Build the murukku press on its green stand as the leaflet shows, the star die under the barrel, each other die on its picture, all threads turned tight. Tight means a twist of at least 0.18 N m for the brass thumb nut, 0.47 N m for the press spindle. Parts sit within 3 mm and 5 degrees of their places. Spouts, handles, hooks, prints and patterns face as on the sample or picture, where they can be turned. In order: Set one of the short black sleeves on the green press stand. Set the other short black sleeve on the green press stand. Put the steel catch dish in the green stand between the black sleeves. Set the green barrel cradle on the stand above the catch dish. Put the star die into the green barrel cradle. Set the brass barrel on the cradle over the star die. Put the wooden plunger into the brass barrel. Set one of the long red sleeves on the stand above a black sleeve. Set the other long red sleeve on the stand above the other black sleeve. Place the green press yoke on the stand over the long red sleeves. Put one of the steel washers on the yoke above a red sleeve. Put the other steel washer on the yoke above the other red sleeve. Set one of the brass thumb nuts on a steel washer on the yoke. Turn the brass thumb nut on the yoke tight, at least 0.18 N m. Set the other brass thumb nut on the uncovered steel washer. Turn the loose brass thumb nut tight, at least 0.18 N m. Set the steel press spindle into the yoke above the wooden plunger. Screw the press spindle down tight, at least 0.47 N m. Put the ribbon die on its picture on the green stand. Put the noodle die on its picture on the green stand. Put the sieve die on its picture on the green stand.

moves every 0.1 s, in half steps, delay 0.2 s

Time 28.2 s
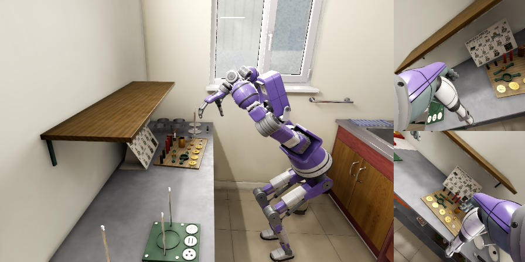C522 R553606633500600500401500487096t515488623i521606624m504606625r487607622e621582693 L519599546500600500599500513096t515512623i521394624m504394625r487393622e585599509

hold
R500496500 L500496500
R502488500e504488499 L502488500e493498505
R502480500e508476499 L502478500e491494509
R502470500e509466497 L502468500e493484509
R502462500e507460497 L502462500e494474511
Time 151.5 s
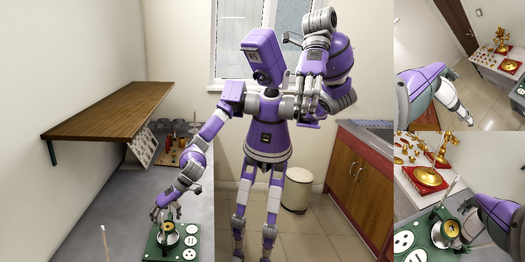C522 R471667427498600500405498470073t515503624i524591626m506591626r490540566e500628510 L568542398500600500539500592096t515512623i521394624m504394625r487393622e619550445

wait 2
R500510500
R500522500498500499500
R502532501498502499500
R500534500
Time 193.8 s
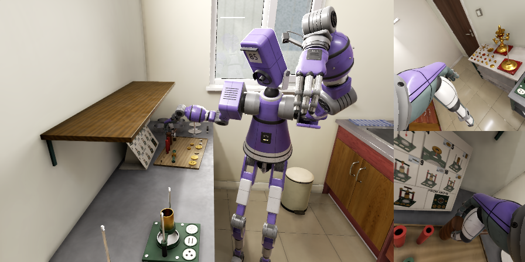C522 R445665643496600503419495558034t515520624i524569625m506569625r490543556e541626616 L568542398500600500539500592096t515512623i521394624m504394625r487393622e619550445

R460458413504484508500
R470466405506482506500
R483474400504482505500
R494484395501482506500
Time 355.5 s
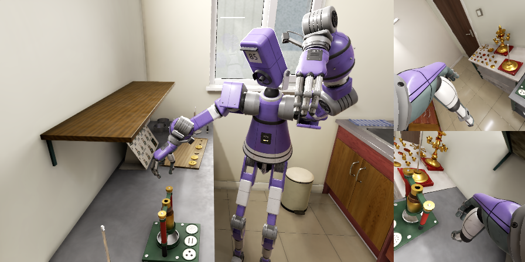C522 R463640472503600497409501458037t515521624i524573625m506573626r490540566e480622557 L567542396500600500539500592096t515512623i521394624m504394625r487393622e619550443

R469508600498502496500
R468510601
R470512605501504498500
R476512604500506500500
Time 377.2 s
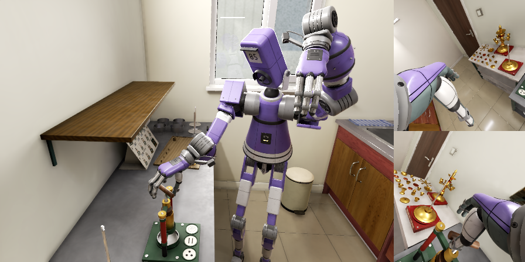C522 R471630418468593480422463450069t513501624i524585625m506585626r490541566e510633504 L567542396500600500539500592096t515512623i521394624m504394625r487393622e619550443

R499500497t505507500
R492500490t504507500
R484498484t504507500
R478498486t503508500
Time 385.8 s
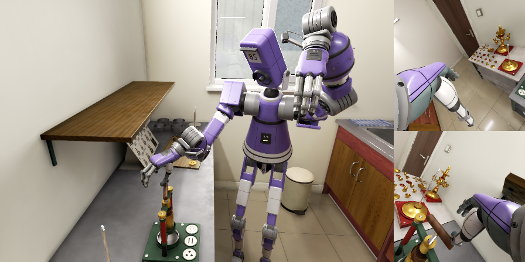C522 R462628431468592480422462451052t516518622i524585625m506585626r490541566e504636514 L567542396500600500539500592096t515512623i521394624m504394625r487393622e618550443

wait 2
Rt504479499
R516514498
R520516499
R523516498t504479500
R524518497
R524518497
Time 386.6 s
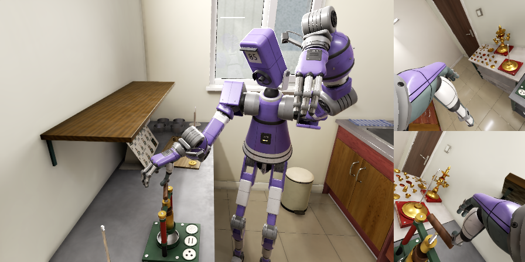C522 R463628431467592480422462451049t514521620i524585625m506585626r490541566e504637514 L567542396500600500539500592096t515512623i521394624m504394625r487393622e618550443

hold
hold
hold
R505510496
R490500493
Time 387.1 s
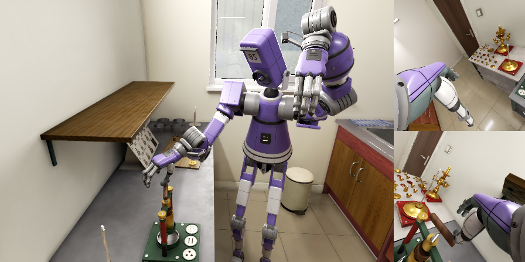C522 R463629431467592480422462451046t513524620i524585625m506585626r490541566e504637514 L567542396500600500539500592096t515512623i521394624m504394625r487393622e618550443

R482488488t507476500
R481478482
R496474478
R513482473t500499501
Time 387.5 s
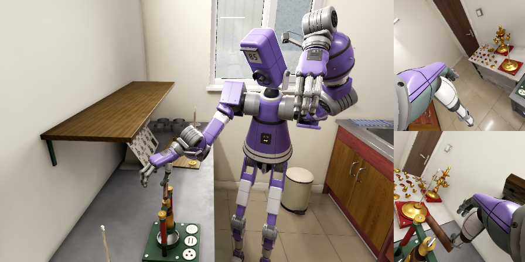C522 R459626429468593480422463450068t518502621i524585625m506585626r490541566e503634512 L567542396500600500539500592096t515512623i521394624m504394625r487393622e619550443

R533494462t496508503
R543500454t496510503
R543508457t497506502
R537516467
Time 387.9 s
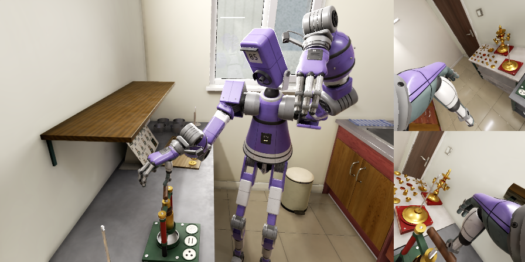C522 R464623422468593480422463450066t517504623i524585625m506585626r490541566e506631505 L567542396500600500539500592096t515512623i521394624m504394625r487393622e619550443

R521526480t499501500e511504498
R506534492e503508509
R492528494e500506507
R485514490
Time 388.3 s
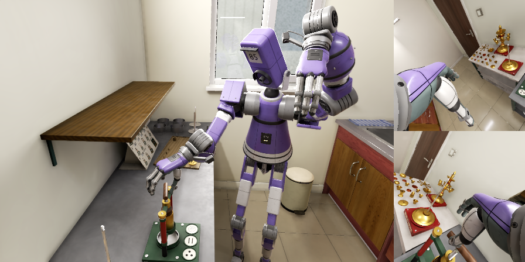C522 R470628416468593480422462451062t515508624i524585625m506585626r490541566e509631503 L567542396500600500539500592096t515512623i521394624m504394625r487393622e619550443

R482502491
R481500492
R477500494t501505501
R476502496t500508501
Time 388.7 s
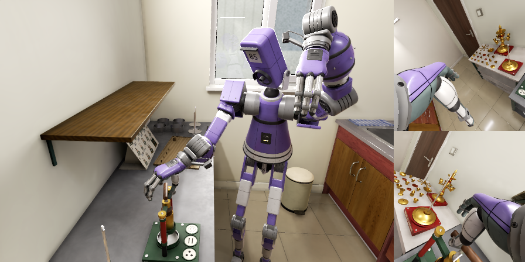C522 R467630414469593480422463450068t515502624i524585625m506585626r490541566e509630502 L567542396500600500539500592096t515512623i521394624m504394625r487393622e619550443

Rt499512501
Rt498517501
Rt498519500
Rt498522500
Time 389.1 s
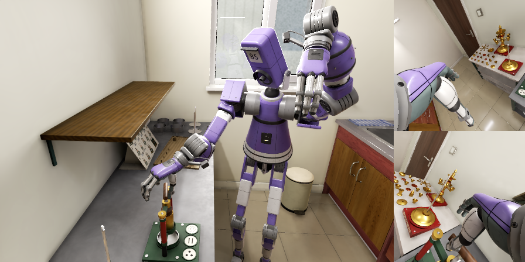C522 R466629414469593480421463450073t517497624i524585625m506585626r490541566e508629502 L568542397500600500539500592096t515512623i521394624m504394625r487393622e619550443

Rt497524500
Rt497525499
Rt497527499
Rt497528498
Rt497519500i500498500m501499500
R481502499t498509501
R478502500t499518501i499493500m500494499r500500499
R480504501t499531499i499488500m499488498r500500497
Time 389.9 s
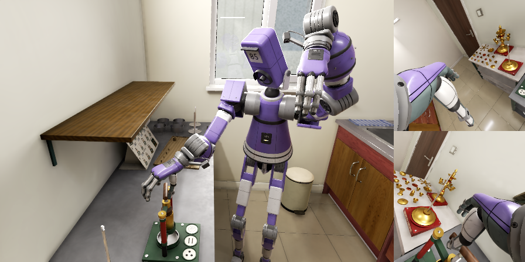C522 R466630414470593481421464450070t517499624i524584625m506585626r490541566e508630502 L568542397500600500539500592096t515512623i521394624m504394625r487393622e619550443

R482508502t500545495i499484498m499484496
R480508501t499545495i499488498r500500497
R477506502t500550492i499490498m500491498r500500497
R474504499t500549491m500496499
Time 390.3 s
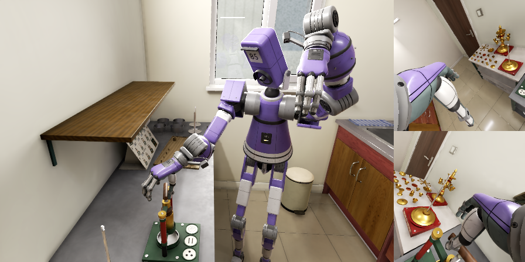C522 R466630415470593481421464450052t519501624i523567624m506568622r490541562e508630502 L568542397500600500539500592096t515512623i521394624m504394625r487393622e619550443

Rr500501497
hold
Rt499547491r500501497
hold
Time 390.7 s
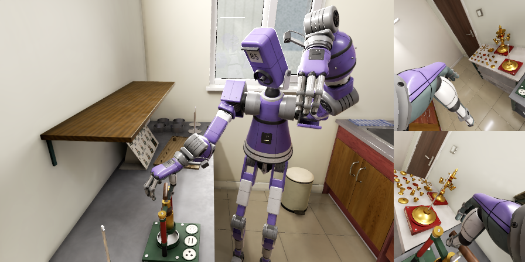C522 R466630415470594481421465450044t520503624i522562623m506564621r490542558e508630503 L568542397500600500539500592096t515512623i521394624m504394625r487393622e619550443

Rr500501498
hold
Rr500501499
hold
R475502498t499544493i500502500m500501501
R483500496t497531497i501510502m500508503r500498504
R491500496t496512500i501519503m501517504r500498507
R496498495t495504500i501520502m501518503r500500507
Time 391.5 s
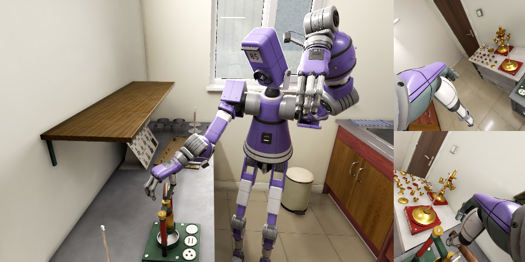C522 R467630415470593481421464450050t519504624i523569624m506570623r490542558e508630503 L568542397500600500539500592096t515512623i521394624m504394625r487393622e619550443

R507498500t495506500r500499506
R518496509t496508500
R523488516t497509500
R519474515
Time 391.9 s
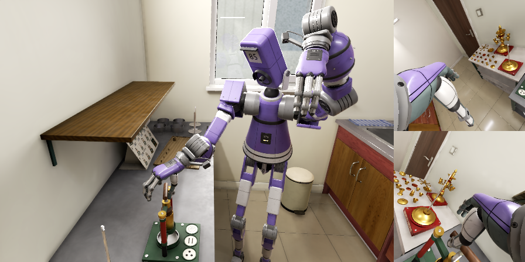C522 R468630415469593480421463451063t516506624i523585625m507585625r490541565e509632503 L567542396500600500539500592096t515512623i521394624m504394625r487393622e618550443

R512470511t500501500
R505474503t501498500
R502484501
hold
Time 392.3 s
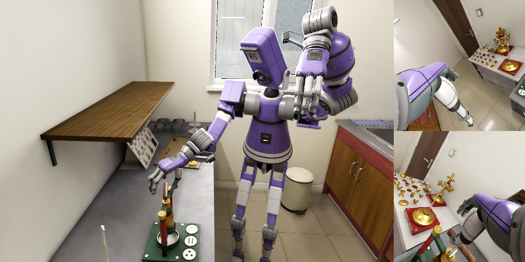C522 R471624418468593480422462450060t514510624i523585625m507585625r490540566e509631502 L567542396500600500539500592096t515512623i521394624m504394625r487393622e619550443

hold
hold
R499484509t500501500i500499500m500499500
R497472519499498497500
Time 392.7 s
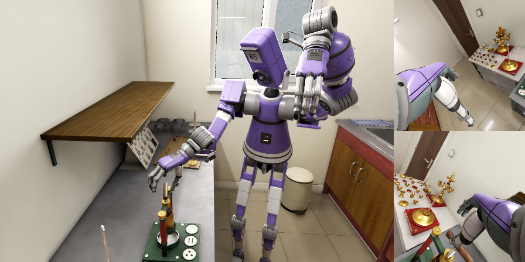C522 R471623418468593480422463450061t515509624i523585625m507585625r490540566e509631502 L567542396500600500539500592096t515512623i521394624m504394625r487393622e619550443

R490472547501494496500
R488484576501490496500e468518548
R485504594502488494500e466532571
R485526598503488492500e476540583
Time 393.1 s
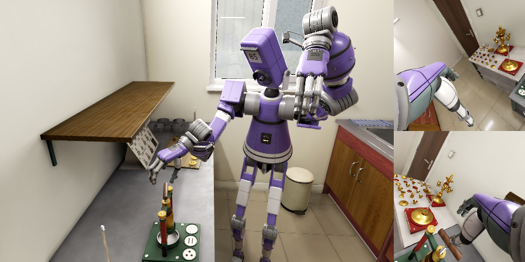C522 R470618431472593478424465446059t515510624i523584625m507584625r490540566e505632508 L567542396500600500539500592096t515512623i521394624m504394625r487393622e619550443

R486544596503490492500e486544592
R487556595503490492500
R486562592503490492500
R487564588503492492500
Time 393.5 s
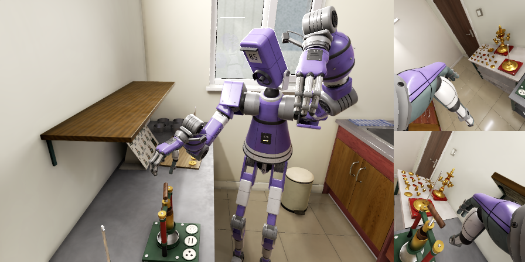C522 R467628452479595477427469439059t515510624i523584625m507584625r490540566e501641528 L567542396500600500539500592096t515512623i521394624m504394625r487393622e619550443

R485564586503492492500
R486564589504492493500
R485560591504492493500
R487554590503492492500
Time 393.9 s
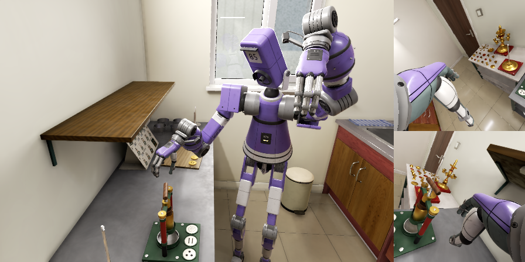C522 R464641469485596478429474435059t515510624i523584625m507584625r490540566e505648551 L567542396500600500539500592096t515512623i521394624m504394625r487393622e619550443

R491554595504492493500
R496552596504492493500
R499552595504494493500
R502550598503496495500
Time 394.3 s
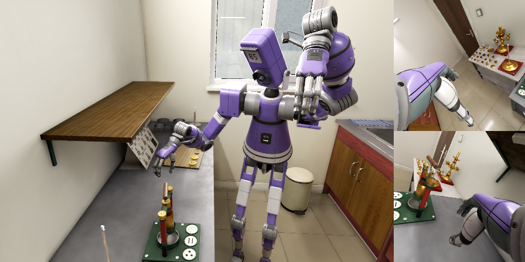C522 R463653489491598480432479430059t515510624i523584625m507584625r490540566e513649573 L567542396500600500539500592096t515512623i521394624m504394625r487393622e619550443

R505546597503496495500
R506544598505496496500
R510542600505498496500
R512536600502498497500e568474560
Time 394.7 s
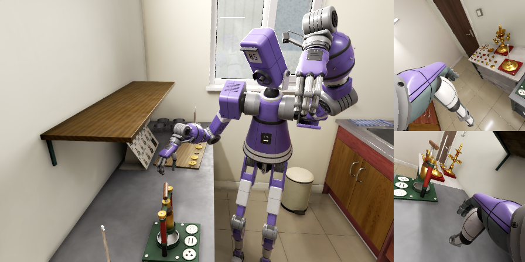C522 R464663511495598482434483427059t515510624i523584625m507584625r490540566e527645591 L567542396500600500539500592096t515512623i521394624m504394625r487393622e619550443

R520532603504500498500e574472555
R531530601505504496500
R539526596507506497500e576452556
R543524594508508498500e567426569
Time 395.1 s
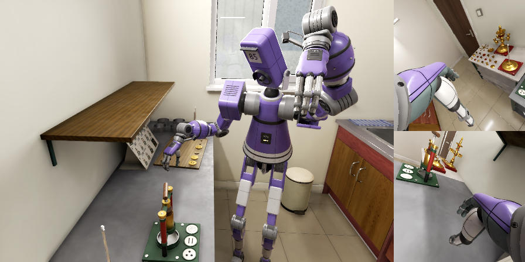C522 R468670534497599485433487427059t515510624i523584625m507584625r490540566e543639604 L567542396500600500539500592096t515512623i521394624m504394625r487393622e619550443

R549524596508510498500e562402573
R552522591508512498500e565404558
R554522592508512498500e576428530
R555524590509512497500e577446511
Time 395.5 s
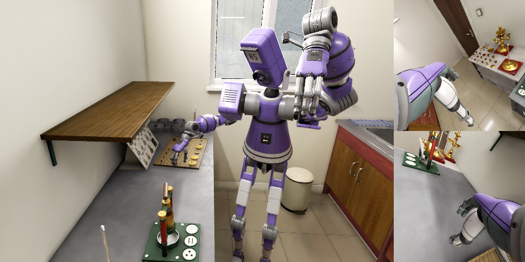C522 R480676557497600492427492432059t515510624i523584625m507584625r490540566e557620618 L567542396500600500539500592096t515512623i521394624m504394625r487393622e619550443

R552524583509512497500e566448506
R550528579508512498500e549438509
R536524558506508499500e527448511
R523520537504504498500e509466508
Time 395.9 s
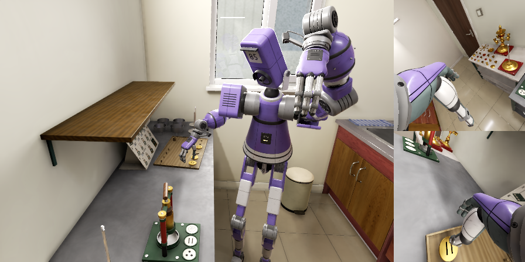C522 R490681574498600497422497438059t515510624i523584625m507584625r490540566e572608620 L567542396500600500539500592096t515512623i521394624m504394625r487393622e619550443

R510514517e496482507
R502504504
hold
hold
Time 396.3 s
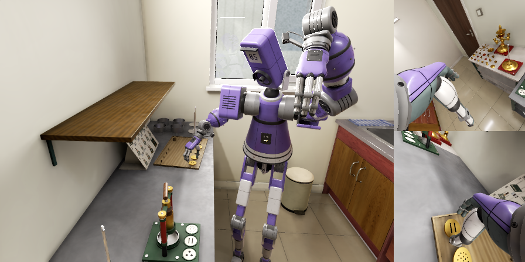C522 R493683579499600499420498439059t515510624i523584625m507584625r490540566e573603621 L567542396500600500539500592096t515512623i521394624m504394625r487393622e619550443

R501512498
R501522498
R500528500500502500500
R500528500
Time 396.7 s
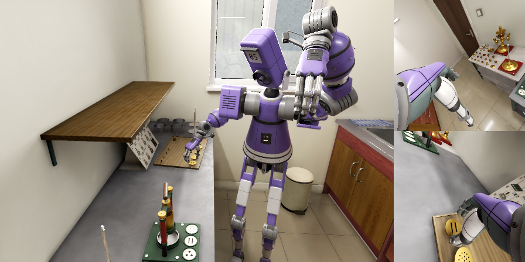C522 R494686579499600499420499439059t515510624i523584625m507584625r490540566e573604621 L567542396500600500539500592096t515512623i521394624m504394625r487393622e619550443

R500524500
R500516500
hold
hold
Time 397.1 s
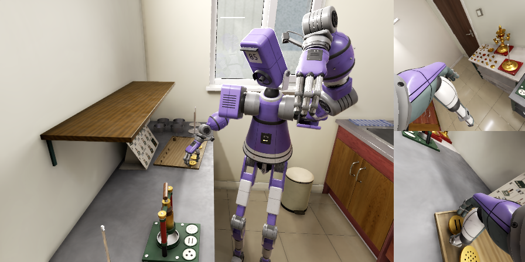C522 R494691579499600499420498440059t515510624i523584625m507584625r490540566e572607620 L567542396500600500539500592096t515512623i521394624m504394625r487393622e619550443

Rt500503500i500497500m500497500
R500500500t500505500i500495500m500495500
Rt500505500i500495500m500495500
Rt500504500i500495500m500495500
Rt500504500i500495500m500495500
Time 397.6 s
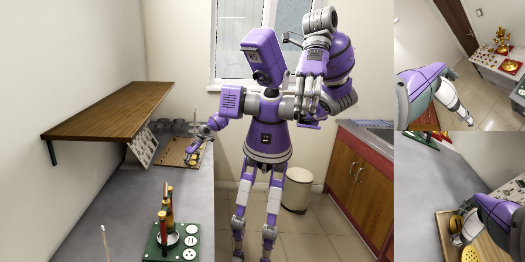C522 R494691579499600499420498440051t515514624i523580625m507580625r490540566e572608620 L567542396500600500539500592096t515512623i521394624m504394625r487393622e619550443

Rt500504500i500495500m500495500
Rt500499500i500495500m500501500
Rt500504500i500499500m500499500
Rt501509499i500498499m500496499r500500498
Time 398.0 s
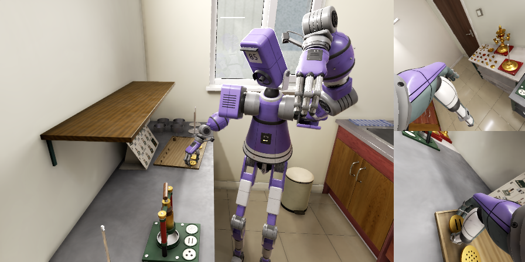C522 R494691579499600499420498440046t515514624i524575626m506577626r490540566e572608620 L567542396500600500539500592096t515512623i521394624m504394625r487393622e619550443

Rt501514498i500496499m500494498r500500497
Rt501512498
Rt501512498i499494499m500493498r500500497
Rr500500497
hold
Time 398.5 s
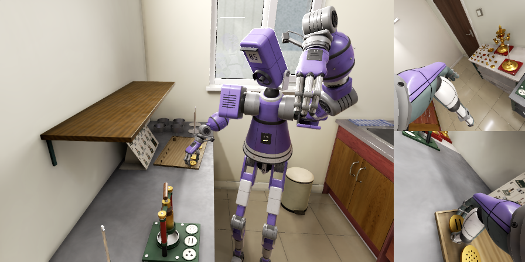C522 R494691579499600499420498440044t515517624i524576625m507576625r490540562e572608620 L567542396500600500539500592096t515512623i521394624m504394625r487393622e619550443

Rr500501497
R498498499
R499488497
R496478492500498500500r500501498
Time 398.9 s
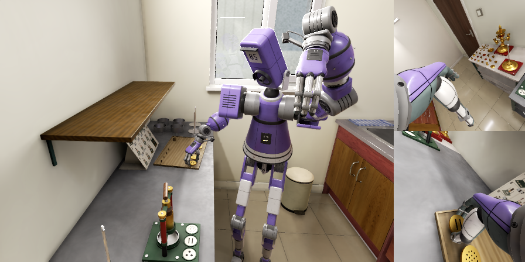C522 R494691579499600499420498440044t515517624i524575625m507576625r490541559e572608620 L567542396500600500539500592096t515512623i521394624m504394625r487393622e619550443

R488476475499496497500
R479476452498492496500
R469476431499488494500r500501499
R463476412500486493500
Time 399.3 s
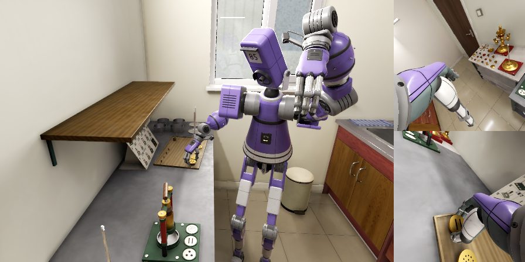C522 R492687575500600499421499438044t515516624i524575625m507576625r490542557e569608620 L567542396500600500539500592096t515512623i521394624m504394625r487393622e619550443

R461480404500486493500
R462482402499486494500e416558482
R468486401499486494500
R472488399499486494500
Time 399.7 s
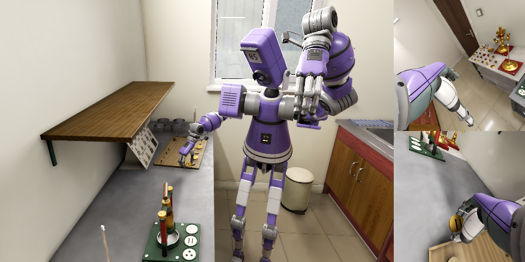C522 R483682553506600499429503429044t515516624i524575625m507576625r490543556e552620619 L567542396500600500539500592096t515512623i521394624m504394625r487393622e618550443

R479494399501488496500
R486498395501490496500
R501502395499492497500
R513504395500494500500
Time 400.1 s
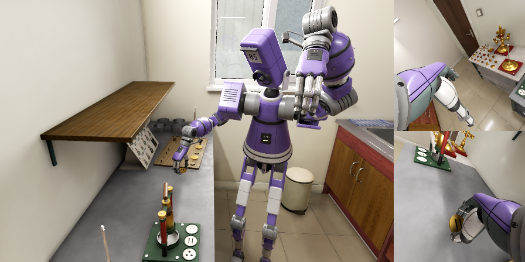C522 R479680533510600500436506424044t515516624i524575625m507576625r490543556e532631609 L567542396500600500539500592096t515512623i521394624m504394625r487393622e618550443

R520500395501496503500
R521496396501496503500
R521492396499496502500e465544416
R520488398499498502500
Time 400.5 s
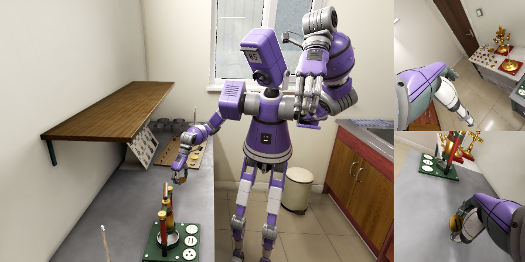C522 R481681510509600501439506421044t515516624i524575625m507576625r490543556e521641594 L567542396500600500539500592096t515512623i521394624m504394625r487393622e618550443

R523488397499498502500
R525490399499498504500
R526492400499498504500
R528492398498498503500
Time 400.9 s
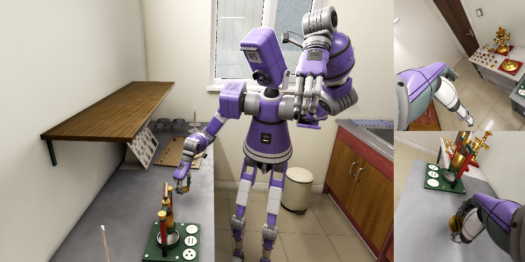C522 R486679487508600501440506420044t515516624i524575625m507576625r490543556e515649574 L567542396500600500539500592096t515512623i521394624m504394625r487393622e619550443

R528490398497500505500
R526488397497500505500
R523490397497500505500
R520494398497500505500
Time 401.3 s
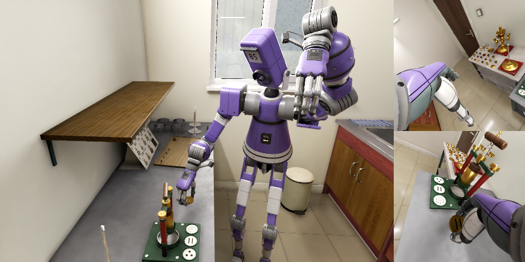C522 R492677464504600500440503420044t515516624i524575625m507576625r490543556e514653551 L567542396500600500539500592096t515512623i521394624m504394625r487393622e619550443

R514504396498500503500
R506516401499500504500
R499528408
R496540420498500503500
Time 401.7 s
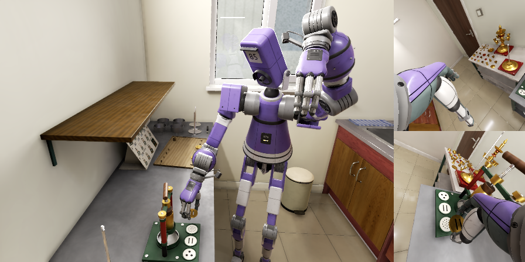C522 R496677441501600499440500420044t515516624i524575625m507576625r490543556e517651530 L567542396500600500539500592096t515512623i521394624m504394625r487393622e619550443

R495540446
R496532473
R498520489
hold
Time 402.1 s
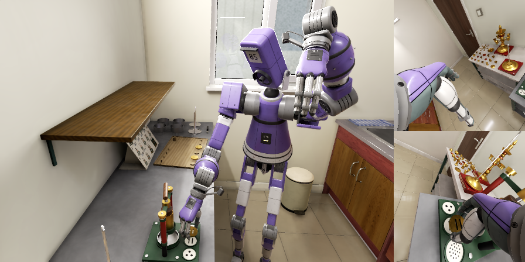C522 R495685426499600499441499420044t515516624i524575625m507576625r490543556e519649520 L567542396500600500539500592096t515512623i521394624m504394625r487393622e619550443

Rt499512498m500494499
R499500502500502500500
hold
hold
